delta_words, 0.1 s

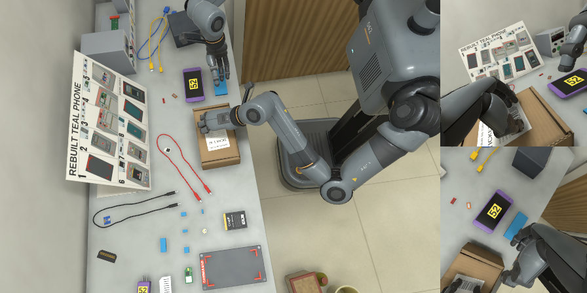R -40 807 541, 12 71 -69, 5 69 72, 55, tips 17 11 123, 27 82 125, 6 83 125, -16 83 121. L -57 858 404, -19 95 24, 97 15 17, 36, tips 16 -21 123, 26 -73 125, 6 -73 125, -15 -73 121. Base. Camera 1792, -4 94 34, 100 4 0

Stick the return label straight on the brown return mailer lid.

R up 1 away 2 tipaway 0 open 7t500495500i500505500m500505500r500505500 L left 1 down 2 away 1 tipaway 0 open 1t503501501i500500500m500500500r500500500 B500500500
